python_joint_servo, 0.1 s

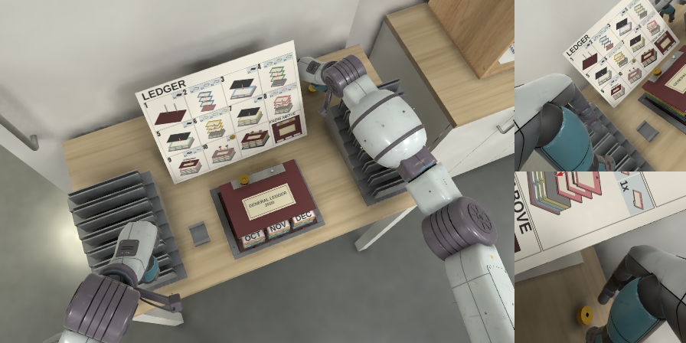R joints 99 21 -52 41 46 -53 -24, 1085 -294 43, 20 -36 -91, 86 51 -1, 23, tips 21 28 153, 22 88 155, 9 54 93. L joints 90 58 -38 118 68 -91 31, 687 271 268, 0 1 -100, -96 27 0, 22, tips 21 -28 153, 22 -88 155, 9 -54 92. Torso joints 425. Base. Camera 464 124 1114, 35 -13 -93, -36 -93 -1
right.servo_j([1.724, 0.366, -0.900, 0.721, 0.796, -0.928, -0.414])
right.gripper.move(0.023)
right.move_thumb(0.021, 0.028, 0.153)
right.move_index(0.022, 0.088, 0.155)
right.move_middle(0.009, 0.054, 0.093)
left.servo_j([1.569, 1.009, -0.655, 2.067, 1.181, -1.583, 0.549])
left.gripper.move(0.022)
left.move_thumb(0.021, -0.028, 0.153)
left.move_index(0.022, -0.088, 0.155)
left.move_middle(0.009, -0.054, 0.092)
torso.move(0.425)
base.move(0.000, 0.000, 0.000)

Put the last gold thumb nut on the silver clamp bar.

right.servo_j([1.720, 0.368, -0.900, 0.726, 0.794, -0.928, -0.410])
right.move_thumb(0.021, 0.028, 0.154)
left.move_thumb(0.021, -0.029, 0.153)
left.move_middle(0.009, -0.053, 0.092)
